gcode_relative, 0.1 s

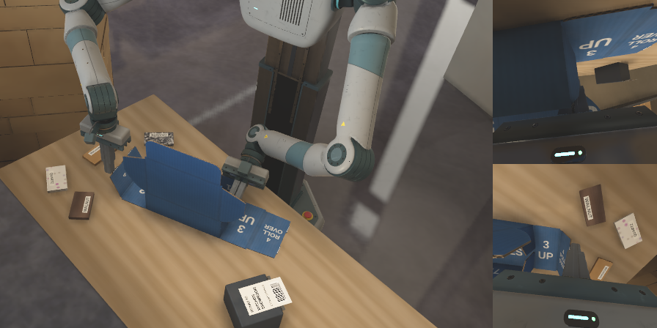R 596 -243 87, 0 0 -100, 14 -99 0, 0. L 539 119 64, 92 13 -37, -14 99 0, 2. Base. Camera 1376 526 1262, -63 -28 -72, -50 86 10

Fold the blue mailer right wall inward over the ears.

T1 G91 G1 X2.0 Y-12.9 Z-27.2 A1.8 B0.1 C0.0 S0.0
T2 G91 G1 X0.0 Y0.0 Z0.0 A0.0 B0.0 C0.0 S0.2
